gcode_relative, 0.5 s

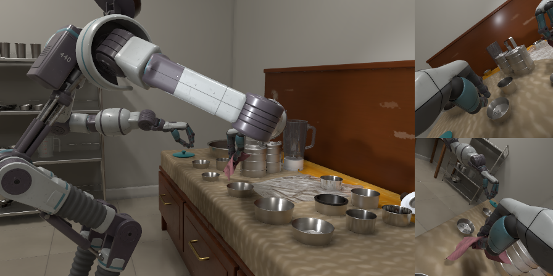R 649 -143 687, 3 27 -96, 5 96 27, 0, tips 20 41 152, 30 56 153, 6 55 151. L 661 200 685, 48 -19 -86, -79 33 -52, 0, tips 19 -51 151, 32 -65 155, 5 -65 155. Base. Camera -407 -1282 1012, 62 77 -16, 78 -62 1

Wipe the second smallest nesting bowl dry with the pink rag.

T1 G91 G1 X-6.9 Y-24.8 Z-68.8 A-4.8 B0.2 C0.1 S0.0
T2 M100 (thumb) 2.4 -14.2 -5.7
T2 M100 (index) -0.6 9.7 -3.9
T2 M100 (middle) 0.3 5.6 -3.6
